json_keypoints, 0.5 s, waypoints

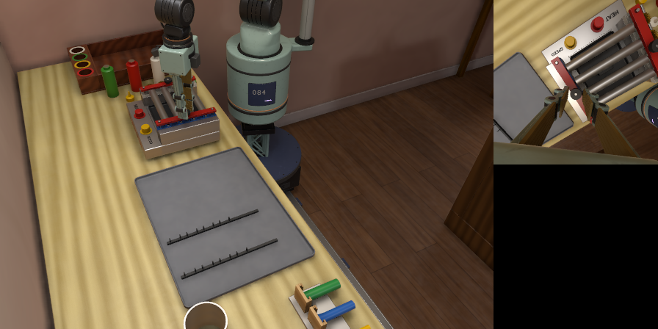R 523 -321 153, 0 -1 -100, -92 38 0, 38. Base. Camera 1701 -249 980, -73 8 -68, 11 99 0
{"arm": {"points": [523.2, -320.5, 272.9, 550.0, -332.4, 153.0, 496.2, -310.1, 152.9]}, "base": [0.0, 0.0, 0.000]}

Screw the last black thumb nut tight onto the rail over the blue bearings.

{"arm": {"points": [522.3, -320.6, 272.9, 549.0, -309.7, 152.9, 495.5, -332.5, 153.0]}, "base": [0.1, 0.1, 0.000]}
